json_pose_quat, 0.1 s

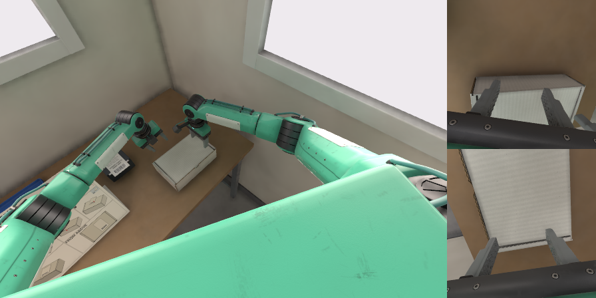R 656 -87 926, 0 3 -100, 88 48 1, 73. L 693 91 928, 13 -25 -96, 38 -88 28, 64. Base. Camera 123 -21 1654, 52 -18 -84, -32 -95 0
{"right": {"position": [0.656, -0.087, 0.926], "rotation": [0.006, -0.511, -0.859, -0.012], "gripper": 0.073}, "left": {"position": [0.693, 0.091, 0.928], "rotation": [0.135, 0.970, 0.199, 0.039], "gripper": 0.064}, "base": [0.000, 0.000, 0.000]}

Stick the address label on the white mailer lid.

{"right": {"position": [0.671, -0.073, 0.939], "rotation": [0.010, -0.514, -0.856, -0.051], "gripper": 0.046}, "left": {"position": [0.677, 0.121, 0.936], "rotation": [0.020, 0.989, 0.111, 0.091], "gripper": 0.043}}
